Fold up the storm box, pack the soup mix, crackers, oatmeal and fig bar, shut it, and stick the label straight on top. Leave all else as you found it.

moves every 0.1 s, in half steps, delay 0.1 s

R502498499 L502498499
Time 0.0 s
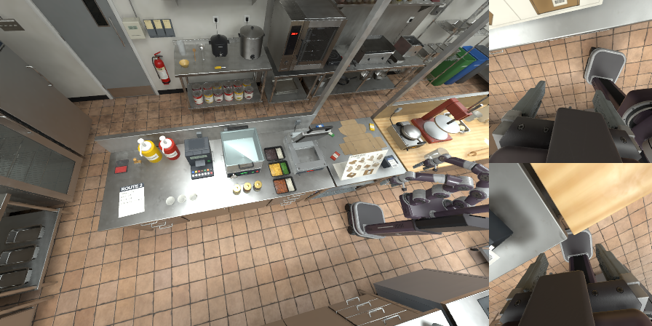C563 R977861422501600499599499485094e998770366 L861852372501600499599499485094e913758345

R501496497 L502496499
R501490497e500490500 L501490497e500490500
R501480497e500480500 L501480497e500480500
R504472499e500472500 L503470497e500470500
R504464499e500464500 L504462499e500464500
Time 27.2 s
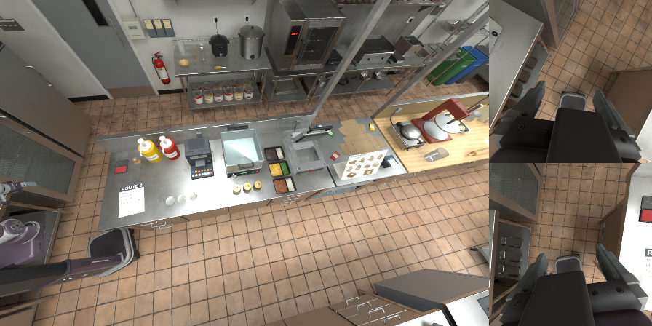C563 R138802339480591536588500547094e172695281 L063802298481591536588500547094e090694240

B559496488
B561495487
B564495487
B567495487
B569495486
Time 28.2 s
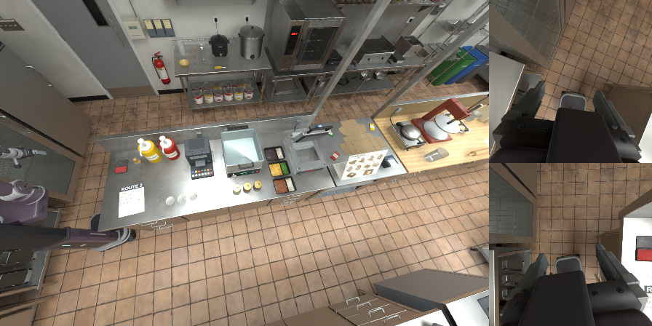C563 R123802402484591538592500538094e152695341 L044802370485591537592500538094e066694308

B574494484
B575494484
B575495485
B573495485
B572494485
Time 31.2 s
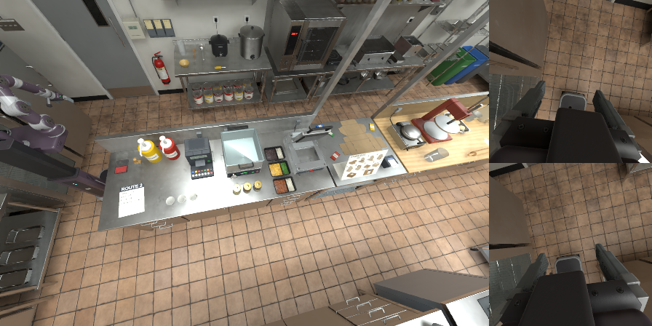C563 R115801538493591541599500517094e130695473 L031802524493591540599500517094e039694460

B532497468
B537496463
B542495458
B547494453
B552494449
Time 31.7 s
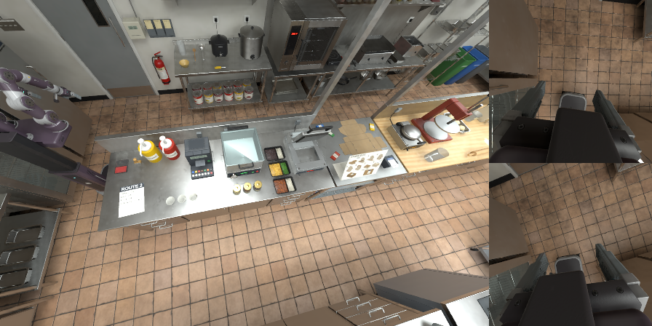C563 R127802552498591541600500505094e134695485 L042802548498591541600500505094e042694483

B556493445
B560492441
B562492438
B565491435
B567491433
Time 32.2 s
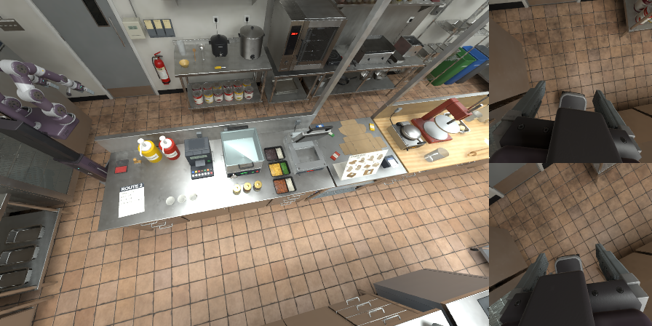C563 R151802572506591540599500484094e144695505 L067802586507591540599500484094e054694522

B570490430
B570490430
B572489429
B572490428
B572490428
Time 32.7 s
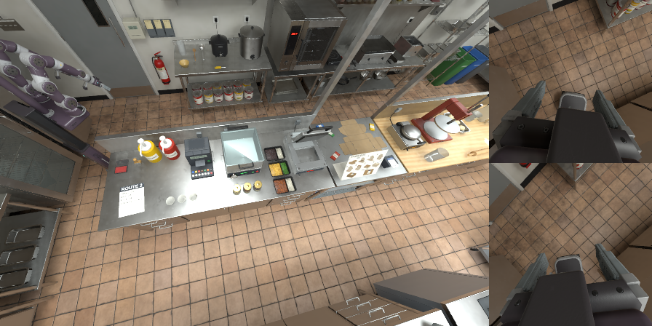C563 R185802589516591538592500460094e161695526 L107802623516591537592500460094e078694565

B572490428
B571490429
B569490431
B568490433
B565491436
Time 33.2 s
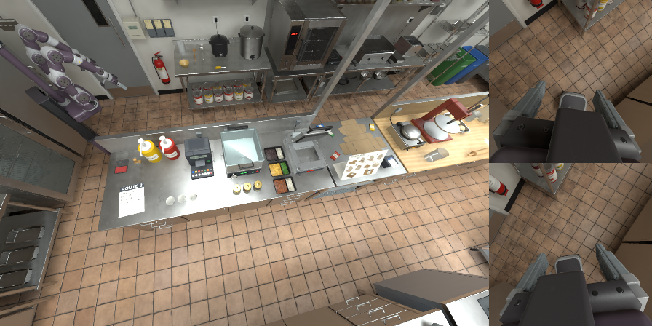C563 R223802598525591532578500438094e184695542 L156802650525591532578500438094e113694601

B562492438
B558492442
B554493446
B551494450
B546495454
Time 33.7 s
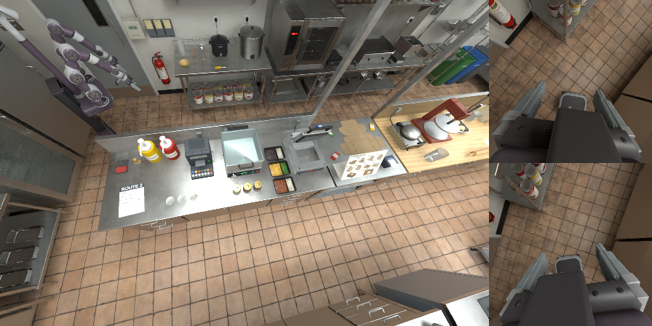C563 R256802596531591526563500422094e206695551 L203802662531592525563500422094e150694623

B541495459
B536496464
B532496469
B526497474
B520498480
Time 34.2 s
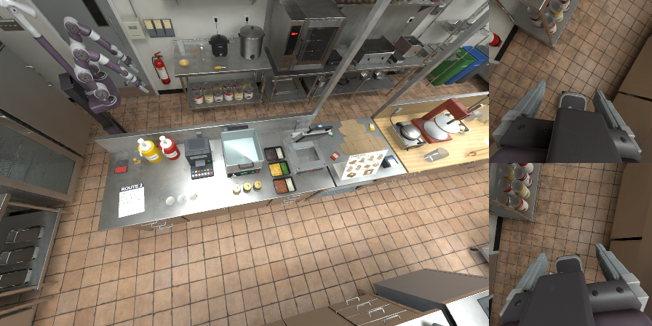C563 R278802591535591521551500414094e221695554 L234802664535591521551500414094e176694633

B514499486
B508499492
B504500497
B505500498
B511500497
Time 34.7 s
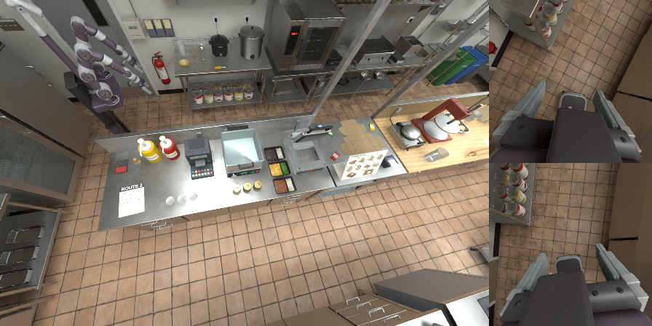C563 R284802589536591520547500412094e226695554 L244802664536591519547500412094e184694636

B518499495
B525498493
B532498491
B538498490
B544498488
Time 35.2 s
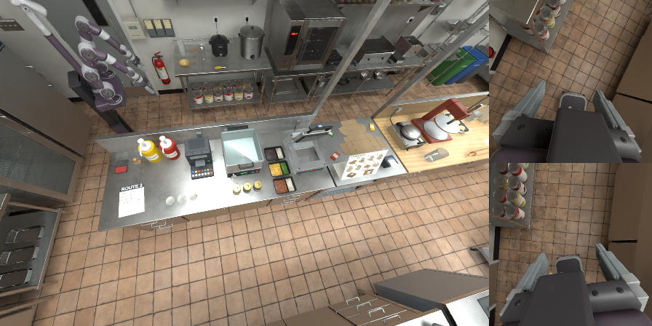C563 R293802591536591519545500411094e235695558 L255802667536591518545500411094e195694640

B549497486
B554496485
B558496484
B562496482
B565496481
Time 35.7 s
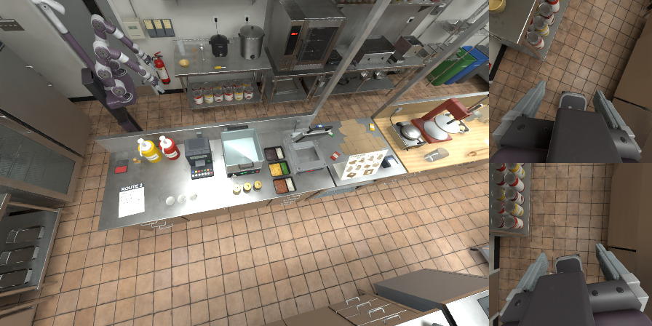C563 R315802595537591517542500409094e258695565 L279802673537591517542500409094e222694650

B568495481
B570495481
B571495480
B571495480
B571495480
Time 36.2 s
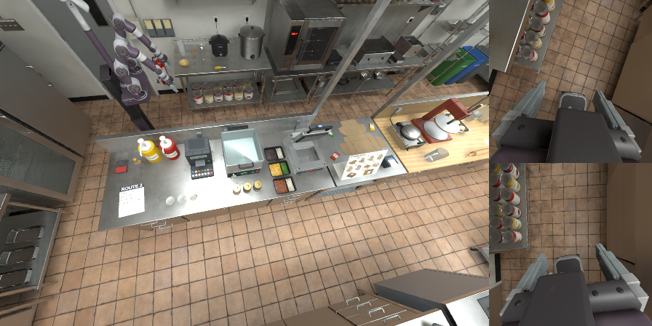C563 R351802600538591514534500406094e289695574 L322802680538591514534500406094e260694660

B570495480
B569495481
B566496482
B563496482
B560496483
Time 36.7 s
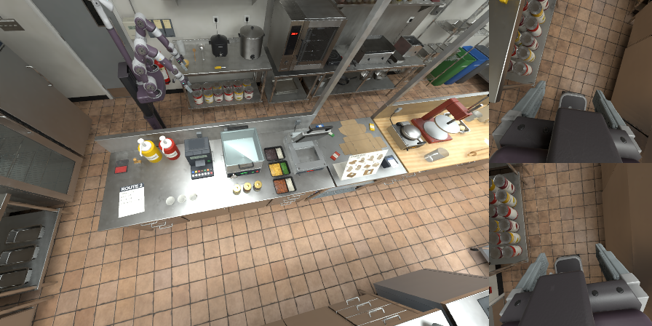C563 R386802602539591512528500404094e322695580 L363802684539592511528500404094e298694669

B556496485
B551497486
B545497487
B540498488
B534498490
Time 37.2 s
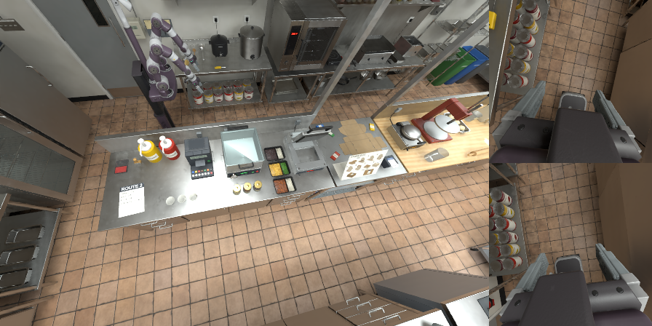C563 R413802602540591509522500403094e347695583 L394802684539592509522500403094e329694673

B527498492
B521499495
B514499497
B507500498
B503500499
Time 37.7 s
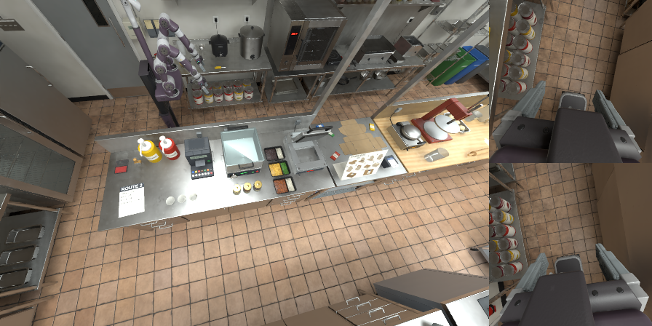C563 R425802601540591509520500402094e359695584 L408802684540591508520500402094e343694674

B503500500
B506500500
B510500500
B514500500
B517500500
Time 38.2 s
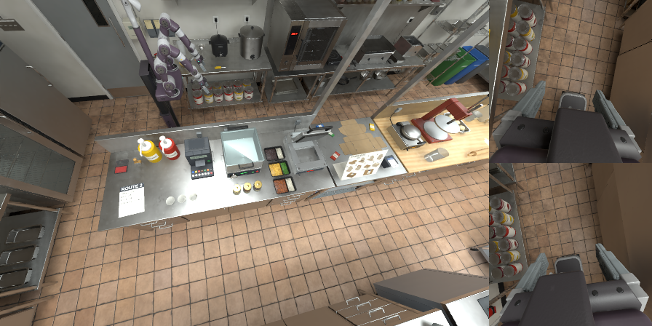C563 R427802601540591508520500402094e362695585 L410802684540591508520500402094e346694675

B520500500
B523500500
B526500500
B530500500
B533500500
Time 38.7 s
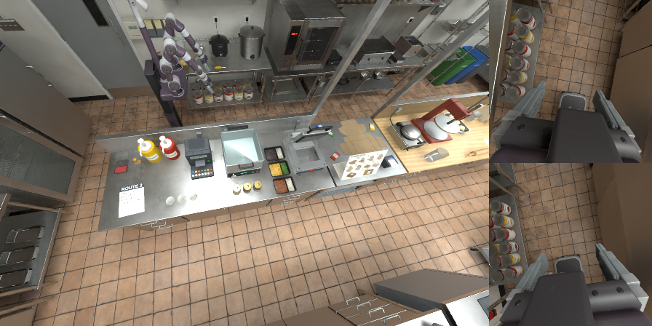C563 R438802603540591508520500402094e373695587 L422802687540591508520500402094e357694677

B536500500
B539500500
B542500500
B544500500
B547500500
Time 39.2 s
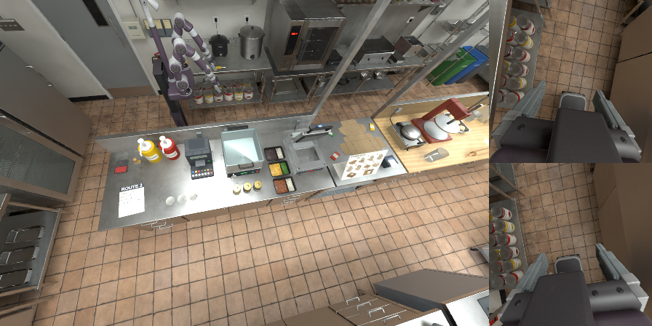C563 R457802607540591508520500402094e392695591 L441802690540591508520500402094e376694681

B550500500
B553500500
B555500500
B557500500
B559500500
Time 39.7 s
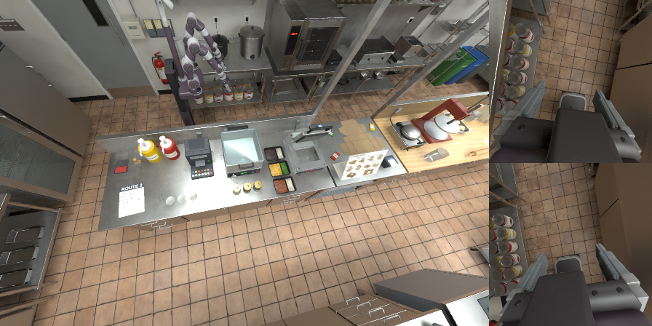C563 R483802612540591508520500402094e418695596 L466802696540591508520500402094e402694686

B561500500
B563500500
B565500500
B567500500
B569500500
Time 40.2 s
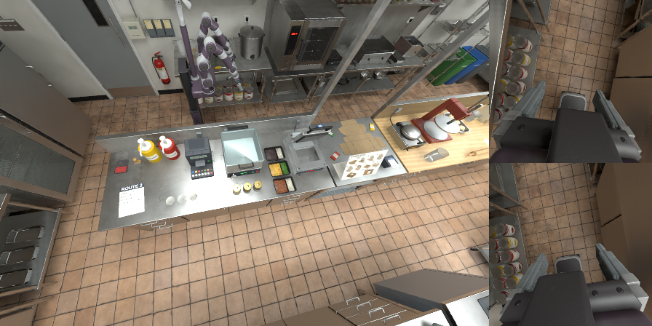C563 R515802619540591508520500402094e449695602 L498802702540591508520500402094e433694692

B569500500
B571500500
B572500500
B572500500
B573500500
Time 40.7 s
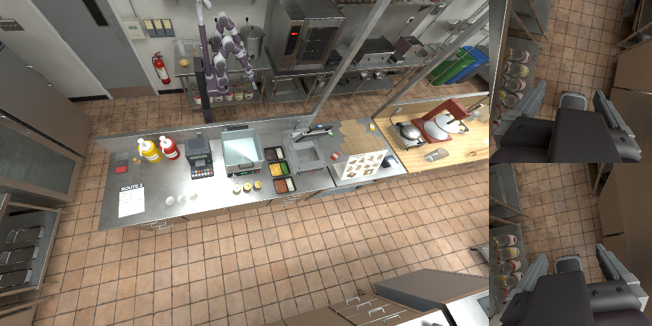C563 R551802626540591508520500402094e485695609 L534802709540591508520500402094e469694700

B575500500
B575500500
B575500500
B576500500
B576500500
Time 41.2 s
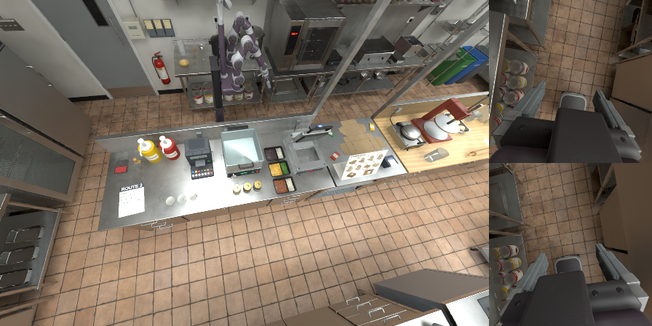C563 R589802633540591508520500402094e523695617 L572802717540591508520500402094e507694707

B575500500
B575500500
B575500500
B574500500
B574500499
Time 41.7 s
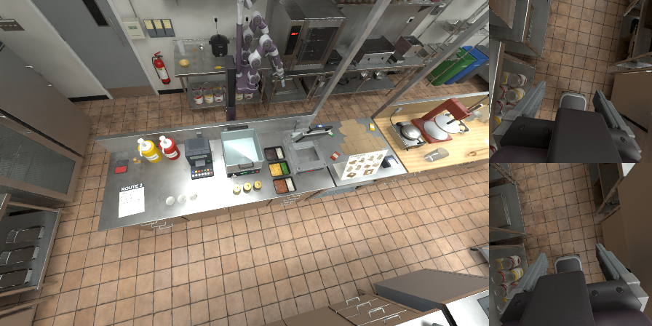C563 R628802641540591508520500402094e562695625 L611802724540591508520500402094e546694715

B573500499
B572500500
B571500501
B570500500
B568500500
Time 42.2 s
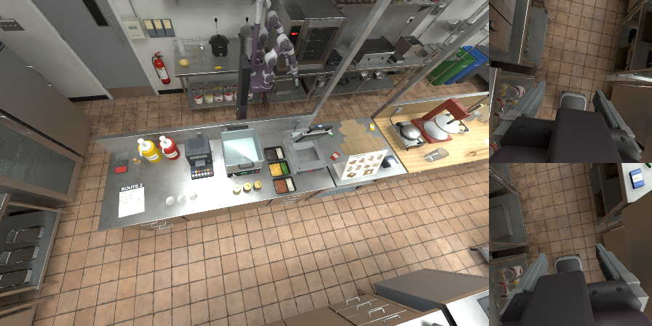C563 R665802648540591508520500402094e599695632 L648802732540591508520500402094e583694722

B566500500
B565500500
B562500500
B561500500
B559500500
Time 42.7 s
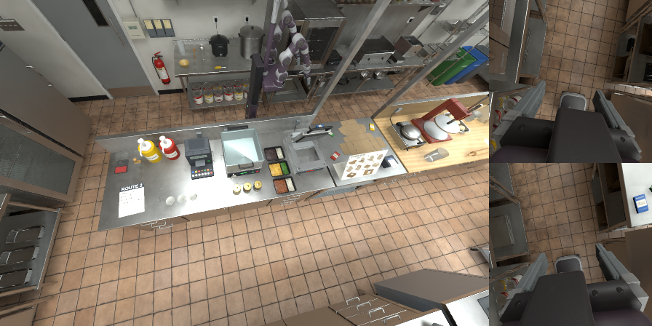C563 R695802655540591508520500402094e632695639 L679802738540591508520500402094e617694729

B557500500
B554500500
B552500500
B550499500
B547499500
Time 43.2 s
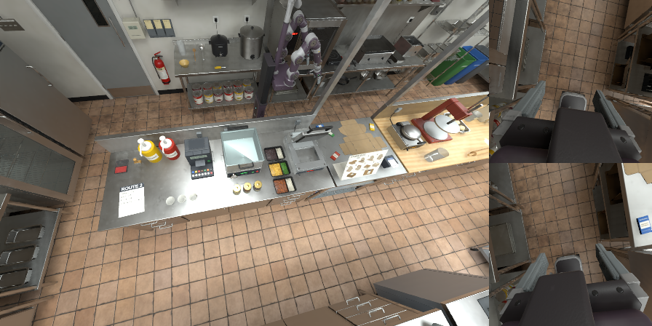C563 R727802661540591508520500402094e661695644 L711802744540591508520500402094e645694735

B544500500
B541500500
B538500500
B535500500
B533500500
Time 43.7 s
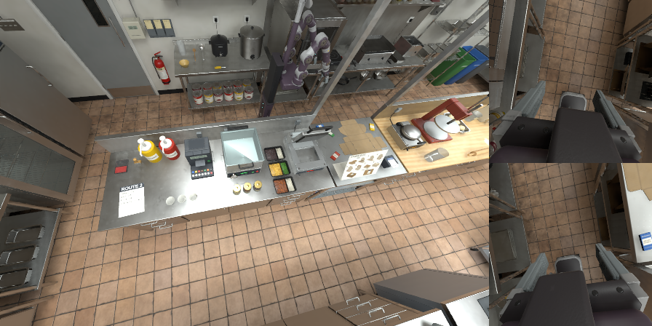C563 R750802665540591508520500402094e683695649 L733802748540591508520500402094e668694739

B530500500
B527500500
B523500500
B520500500
B516500500
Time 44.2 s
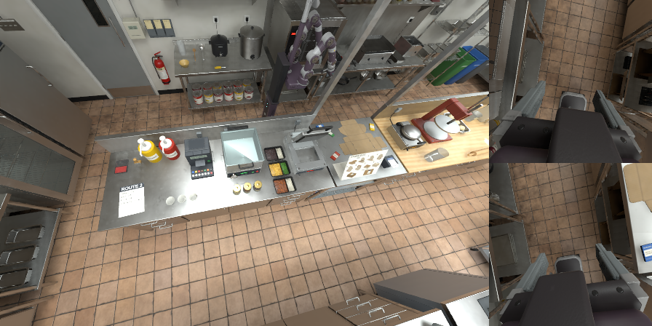C563 R765802668540591508520500402094e698695652 L748802751540591508520500402094e683694742

B513500500
B510500500
B507500500
hold
B503501497
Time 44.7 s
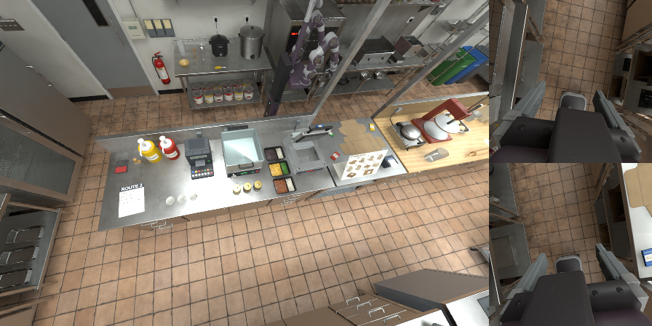C563 R771802669540591508520500402094e705695653 L754802753540591508520500402094e689694743

B507504490
B513507482
B519511473
B526514464
B533517455
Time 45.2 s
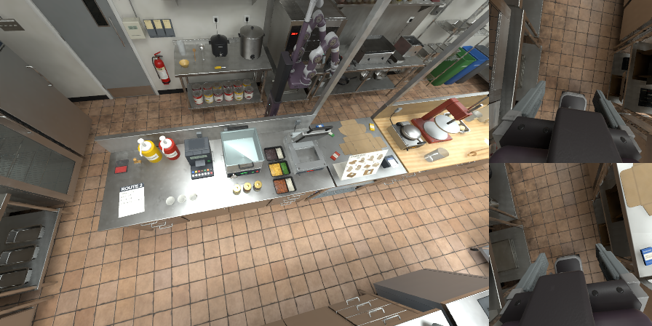C563 R773802667541591507515501401094e707695655 L760802751540591506515500401094e696694745

B539519448
B543521442
B548523435
B553525428
B556526424
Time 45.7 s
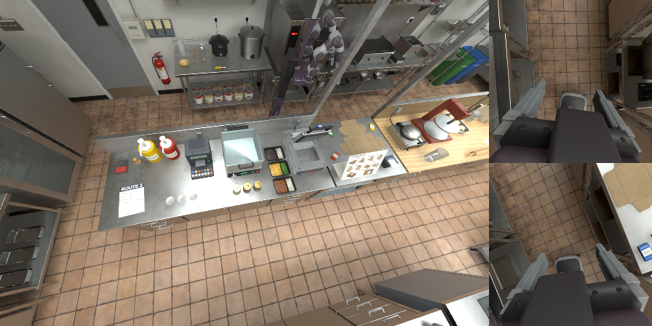C563 R785802660541591499496500400094e718695660 L789802745541591498496500400094e725694751

B559527420
B561528418
B564529415
B564529415
B564529414
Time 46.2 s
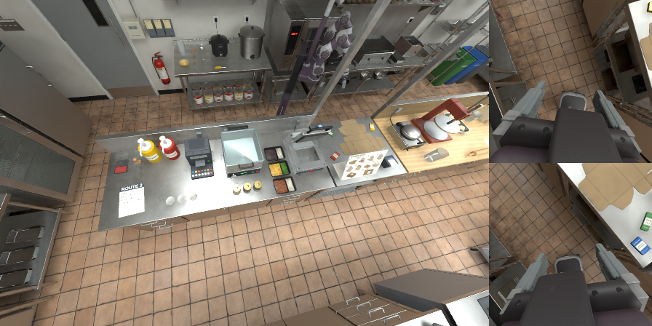C563 R801802645539591487467500406094e736695664 L828802725538591486467500406094e768694750

B563529415
B562529416
B560528420
B557526424
B553525428
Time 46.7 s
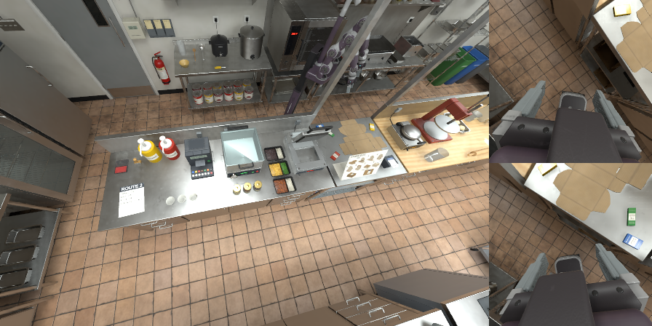C563 R811802625533591476440500420094e754695663 L862802693532591476440500420094e811694735

B549523434
B545522440
B539519447
B533516454
B527514462
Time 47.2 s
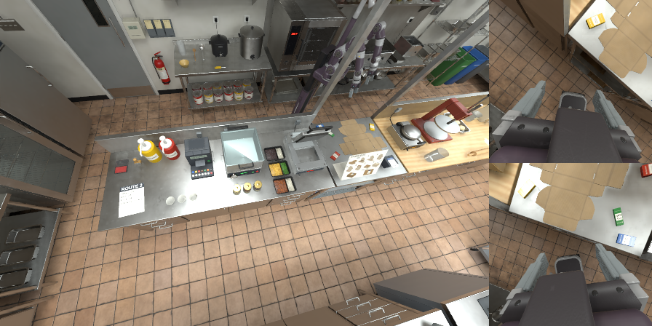C563 R815802608526591469423500436094e768695658 L880802662526592469423500436094e840694715

B521511471
B514508481
B508504490
B505501494
B511500488
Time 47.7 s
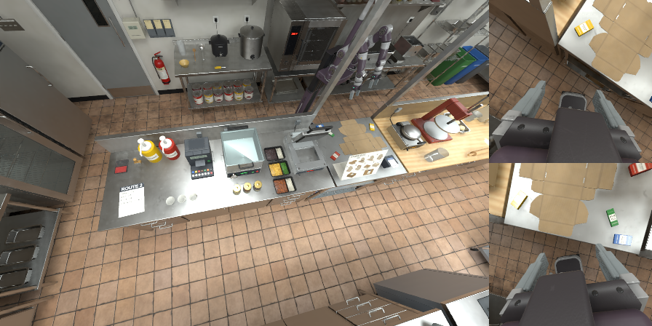C563 R815802600523591467418500443094e773695655 L885802649523592467418500443094e850694705

B523501477
B536501465
B547501455
B554501448
B560501442
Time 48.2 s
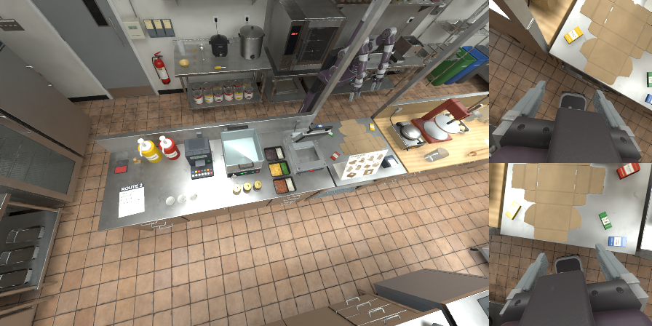C563 R811801592521591464413500450094e777695645 L885801634520591464413500450094e858694687

B562501440
B561501440
B557500444
B550500451
B541501460
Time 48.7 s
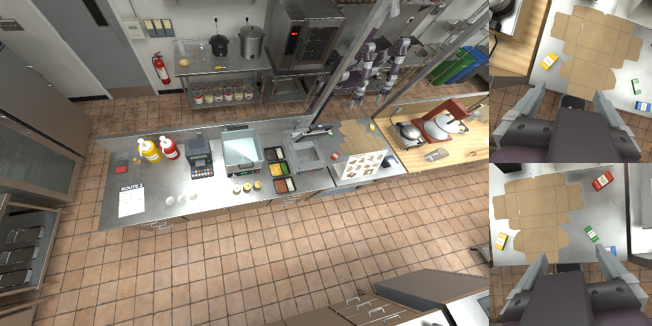C563 R803802560512591461404500471094e780695624 L885802585512592461404500471094e869694649

B530501470
B518501483
hold
hold
hold
